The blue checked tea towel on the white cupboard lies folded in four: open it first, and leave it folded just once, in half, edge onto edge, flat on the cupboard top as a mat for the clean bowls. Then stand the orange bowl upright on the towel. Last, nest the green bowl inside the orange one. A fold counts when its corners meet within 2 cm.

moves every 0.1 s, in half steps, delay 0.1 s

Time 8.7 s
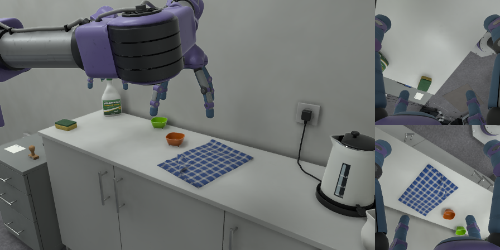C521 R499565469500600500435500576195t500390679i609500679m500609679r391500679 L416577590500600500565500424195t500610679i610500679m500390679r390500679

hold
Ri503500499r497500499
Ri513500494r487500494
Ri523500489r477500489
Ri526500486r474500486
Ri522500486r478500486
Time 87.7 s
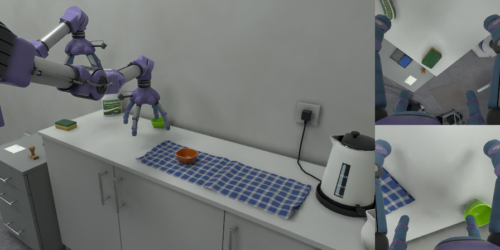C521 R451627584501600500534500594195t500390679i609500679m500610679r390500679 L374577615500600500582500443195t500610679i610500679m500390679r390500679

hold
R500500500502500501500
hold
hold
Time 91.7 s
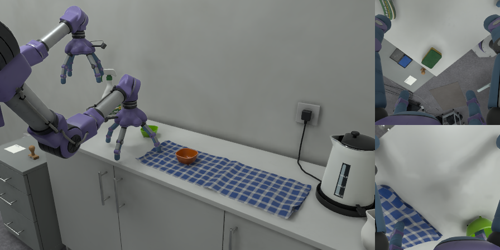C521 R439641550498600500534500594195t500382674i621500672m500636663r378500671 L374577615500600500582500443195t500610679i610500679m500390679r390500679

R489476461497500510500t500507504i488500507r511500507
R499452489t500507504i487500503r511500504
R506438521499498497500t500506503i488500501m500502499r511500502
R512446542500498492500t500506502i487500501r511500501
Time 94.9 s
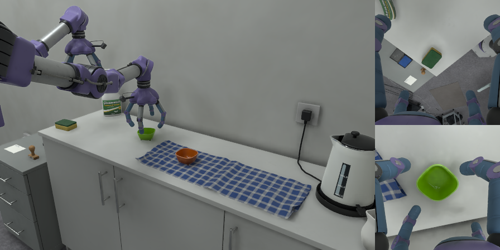C521 R452627584501600501512499599178t500426679i566500679m500624670r434500679 L374577615500600500582500443195t500610679i610500679m500390679r390500679

Rt500478502i523500502m500490506r477500502
Rt500473501i536500500m500489507r464500500
Rt500475498i527500499m500491506r473500499
Ri517500498r482500498
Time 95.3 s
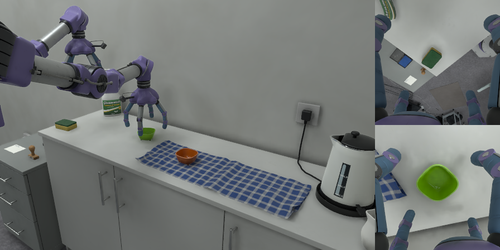C521 R452627584501600501512499599195t500398681i600500681m500613677r400500681 L374577615500600500582500443195t500610679i610500679m500390679r390500679

Rt500492498i510500498r490500498
Rt500498500
Rt500498499m500499500
Rt500499500
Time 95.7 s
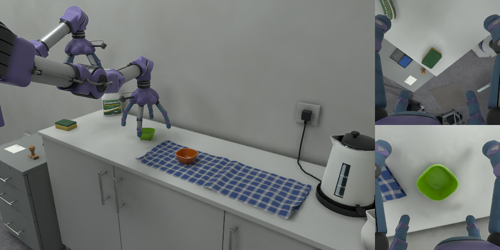C521 R452627584501600501512499599195t500391679i609500679m500610679r391500679 L374577615500600500582500443195t500610679i610500679m500390679r390500679

R502504501t500513500i489500500m500489500r510500500
R502510501t500513500i488500500m500488500r511500500
R500514500i489500500m500489500r511500500
R499518502502500501500t500506499i490500499m500490499r510500499
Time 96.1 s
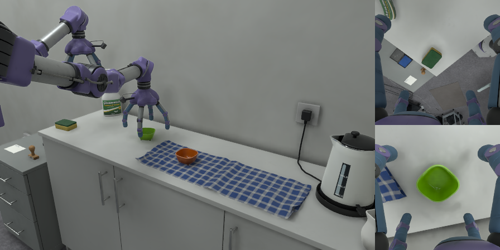C521 R452629584500600501512499599175t500403679i597500679m500598679r402500679 L374577615500600500582500443195t500610679i610500679m500390679r390500679

R500522500503500499500t500505500i489500500m500489500r510500500
R500524500503500499500t500505500i489500500m500489500r511500500
R498522499504500499500t500506500i488500500m500489500r511500500
R500518500t500507500i489500500m500489500r511500500
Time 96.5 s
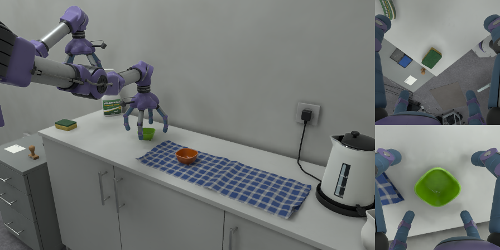C521 R452634584501600503512497599153t500411679i583500679m500584679r416500679 L374577615500600500582500443195t500610679i610500679m500390679r390500679

R500514500t500508500i496500500m500496500r504500500
Rt500508500i496500500m500496500r504500500
R500502500t500508500m500497500r503500500
Rt500499500i494500500m500494500r506500500
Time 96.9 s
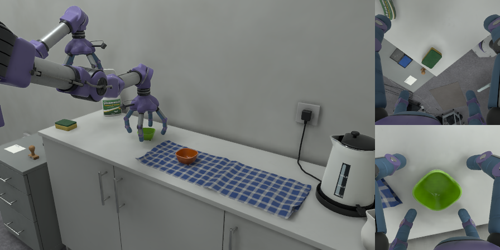C521 R452635584501600503512496599140t500419679i578500679m500579679r421500679 L374577615500600500582500443195t500610679i610500679m500390679r390500679

Rt500501500i497500500m500497500r503500500
Rt500510500i488500500m500488500r511500500
Rt500512500i488500500m500488500r512500500
Rt500511500i488500500m500488500r512500500
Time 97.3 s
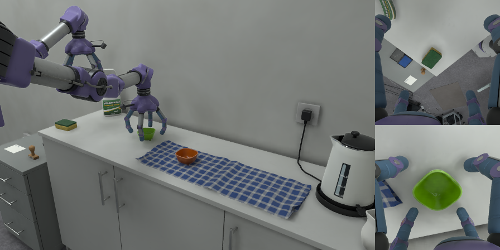C521 R452635584501600503512496599122t500427679i568500679m500569679r430500679 L374577615500600500582500443195t500610679i610500679m500390679r390500679

Rt500511500i495500500m500495500r505500500
Rt500510500i495500500m500495500r505500500
Rt500501499
Rt500503499i490500498m500490498r511500498
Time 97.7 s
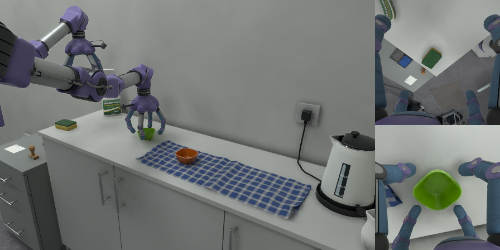C521 R452635584501600503512496599105t500437679i561500679m500561679r438500679 L374577615500600500582500443195t500610679i610500679m500390679r390500679

Rt500502500i498500500m500498500r502500500
Rt500507500i495500499m500495499r505500499
Rt500502501i503500501m500503501r497500501
Rr498500500
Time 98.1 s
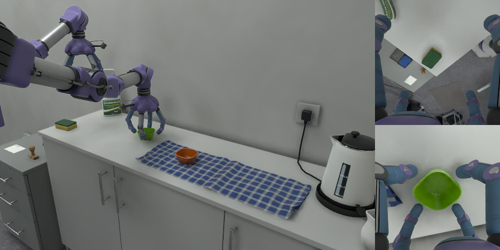C521 R452635584501600503512496599097t500441679i557500679m500558679r442500679 L374577615500600500582500443195t500610679i610500679m500390679r390500679

Rt500505500i496500500m500496500r504500500
Ri495500500m500495500r505500500
hold
Rt500505500i495500500m500495500r505500500
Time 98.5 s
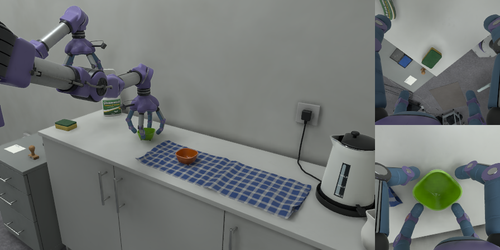C521 R452635584501600503512496599088t500446679i554500679m500554679r446500679 L374577615500600500582500443195t500610679i610500679m500390679r390500679

Rt500505500i495500500m500495500r505500500
Rt500505500i495500500m500495500r505500500
Rt500505500i495500500m500495500r505500500
Rt500501500i499500500m500499500r505500500
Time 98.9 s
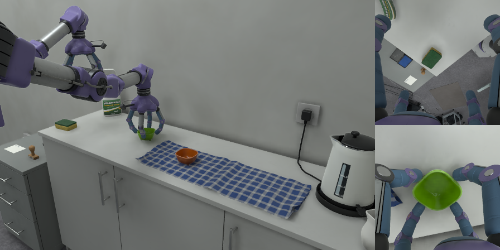C521 R452635584501600503512496599080t500451679i550500679m500550679r450500679 L374577615500600500582500443195t500610679i610500679m500390679r390500679

Rt500502499i497500499m500496499r503500499
Rt500505498i492500497m500491497r507500497
Rt500509497i487500496m500487496r511500496
hold
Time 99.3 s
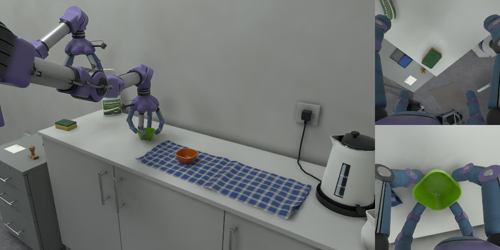C521 R452635584501600503512496599077t500452678i548500678m500549678r451500678 L374577615500600500582500443195t500610679i610500679m500390679r390500679

hold
hold
R500486500
R500470500
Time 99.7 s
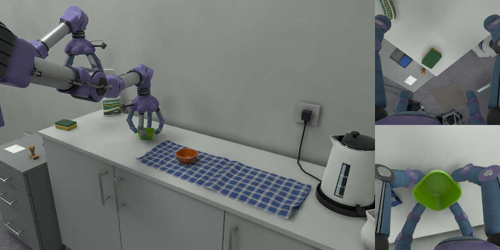C521 R452635584501600503512497599077t500452678i548500678m500549678r451500678 L374577615500600500582500443195t500610679i610500679m500390679r390500679

R500452500
R498446499
R500450500
R500462500
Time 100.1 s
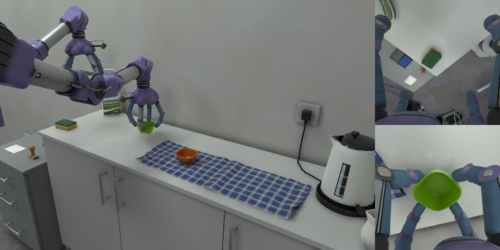C521 R452624584501600504512496599077t500452678i548500678m500549678r451500678 L374577615500600500582500443195t500610679i610500679m500390679r390500679

R500478500
hold
hold
hold
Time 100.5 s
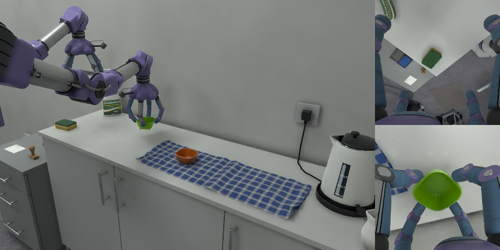C521 R452622584501600503512496599077t500452678i548500678m500549678r451500678 L374577615500600500582500443195t500610679i610500679m500390679r390500679

R513500485500502500500
R527500469500506500500
R540502452500512500500
R548500442500514500500
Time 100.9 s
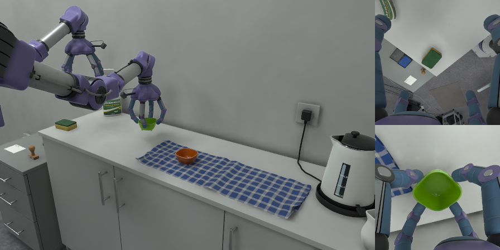C521 R456622578501600504517496599077t500452678i548500678m500549678r451500678 L374577615500600500582500443195t500610679i610500679m500390679r390500679

R558500430500516500500
R564500424498518499500
R570500417498520499500
R573500414497520501500
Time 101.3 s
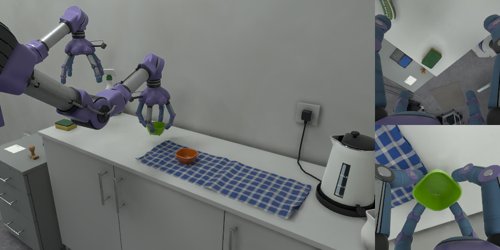C521 R471621560502600504531496595077t500452678i548500678m500549678r451500678 L374578615500600500582500443195t500610679i610500679m500390679r390500679

R574502412499520502500
R573500414499522502500
R571500413498522499500
R573500414498520499500
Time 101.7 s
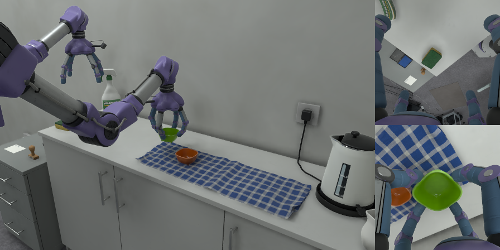C521 R485621545502600504544495590077t500452678i548500678m500549678r451500678 L374577615500600500582500443195t500610679i610500679m500390679r390500679

R570502417497520501500
R566500422497518501500
R551498438498514499500
R535500456500510500500
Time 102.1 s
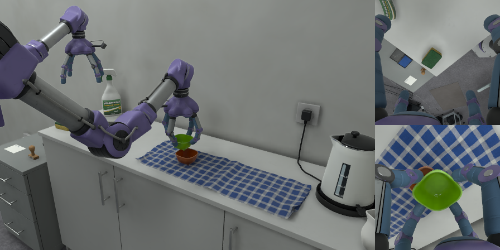C521 R498621529503600503555496584077t500452678i548500678m500549678r451500678 L374577615500600500582500443195t500610679i610500679m500390679r390500679

R517500478
hold
hold
hold
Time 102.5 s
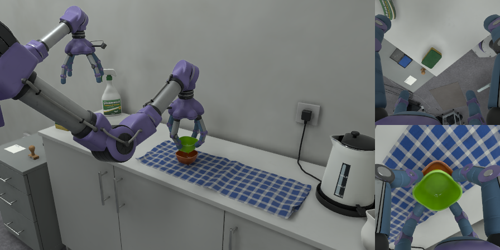C521 R500621526503600503556496582077t500452678i548500678m500549678r451500678 L374577615500600500582500443195t500610679i610500679m500390679r390500679

R502500501
R502508501
R500522500
R498534499
